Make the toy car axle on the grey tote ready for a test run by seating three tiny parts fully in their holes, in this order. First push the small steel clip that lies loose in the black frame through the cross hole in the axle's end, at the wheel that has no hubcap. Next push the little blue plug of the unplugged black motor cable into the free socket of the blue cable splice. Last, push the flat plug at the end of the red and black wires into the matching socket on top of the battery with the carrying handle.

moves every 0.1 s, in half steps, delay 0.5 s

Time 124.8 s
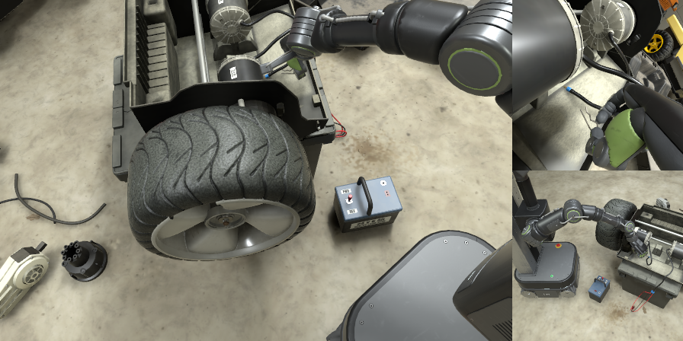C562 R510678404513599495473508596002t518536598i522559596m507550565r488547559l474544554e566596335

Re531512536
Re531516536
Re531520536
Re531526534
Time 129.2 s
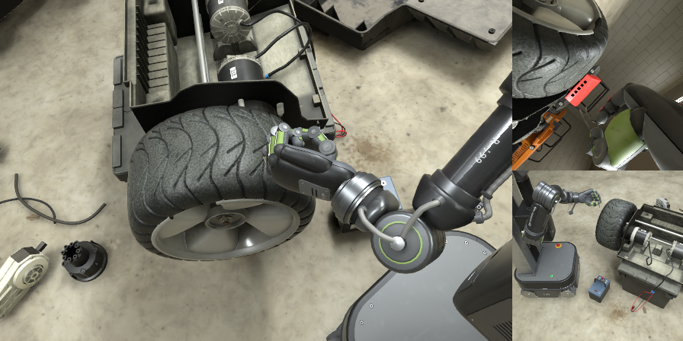C562 R505619323488504599401507488002t518536599i522558595m507550565r488547559l474544554e586570321

R429486457524476486500m500500498r500500498e470516490
R445488467519480488500
R465494480512488492500l500500499
hold
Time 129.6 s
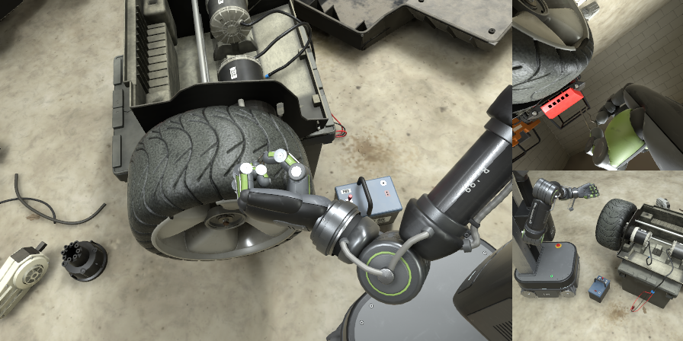C562 R491615311468487594407525472002t518536598i522559595m507550565r488547559l474544554e579571315

R497500499500498500500
Rt501505497i500498499
Rt501504497m500500501r500500501l500500501
R500498500m500500502
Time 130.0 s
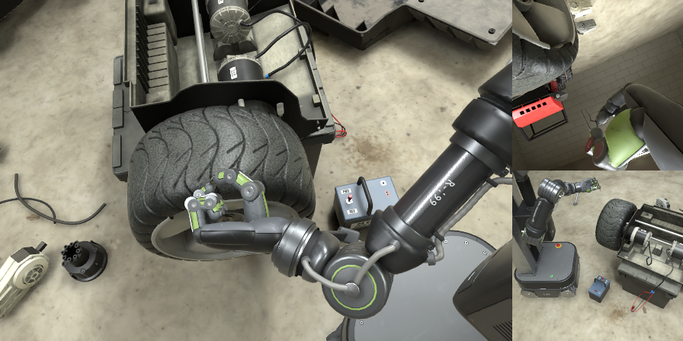C562 R478613302453478586415538464002t518536598i522559595m507550563r488547557l474545553e574574312

Rr500500502l500500502
R500502500i500499500
R500510500e499510503
R500520500e499522503
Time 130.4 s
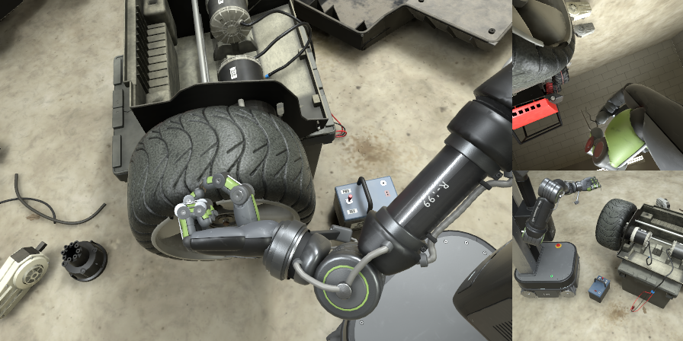C562 R477612302452477585416539463002t518536598i522559595m507550563r488547557l474545552e574574312

R500530500e501532502
R500538500e502540499
R500548500e499546498
R500558500e496548497
